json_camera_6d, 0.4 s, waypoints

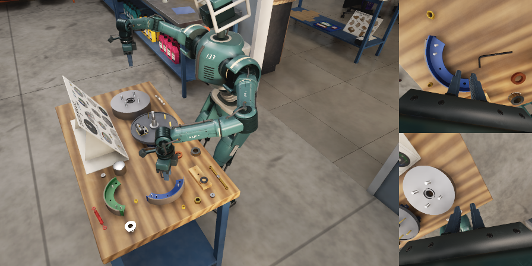R -386 -395 1555, 1 75 66, -19 -65 74, 22. L -130 171 1129, -1 74 67, 17 -66 73, 21. Base. Camera 947, 1 -75 -67
{"right": {"position": [-0.386, -0.395, 1.555], "rotation": [-0.982, 0.131, -0.139, -0.190, -0.650, 0.736], "gripper": 0.022}, "left": {"position": [-0.130, 0.171, 1.129], "rotation": [-0.986, -0.121, 0.118, 0.169, -0.659, 0.732], "gripper": 0.021}, "base": [0.000, 0.000, 0.000]}

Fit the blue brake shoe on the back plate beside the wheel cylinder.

{"right": {"position": [-0.386, -0.395, 1.555], "rotation": [-0.982, 0.131, -0.139, -0.190, -0.650, 0.736], "gripper": 0.022}, "left": {"position": [-0.110, 0.191, 1.090], "rotation": [-0.916, 0.263, -0.302, -0.400, -0.616, 0.678], "gripper": 0.024}, "base": [0.000, 0.000, 0.000]}
